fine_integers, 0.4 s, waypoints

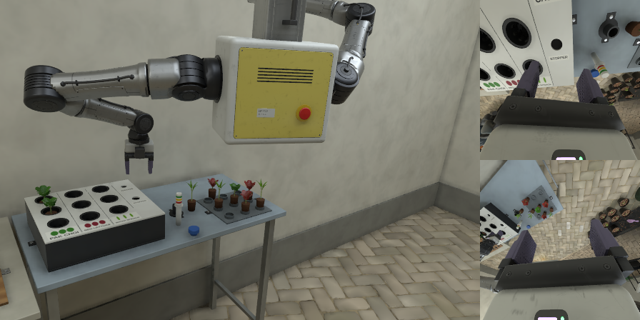R 545 -248 654, 0 0 -100, 0 -100 0, 94. L 279 359 214, 2 3 -100, 2 -100 -3, 66. Base. Camera -1007 407 706, 90 -29 -33, -29 -96 7
54479,-24809,65409,31405,11,6,9400,27876,35874,21420,-31159,-365,-339,6560,0,0,0

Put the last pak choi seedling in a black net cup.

54479,-24811,65397,31411,9,15,9400,30900,21472,20577,-31075,2302,427,6561,10,5,-2
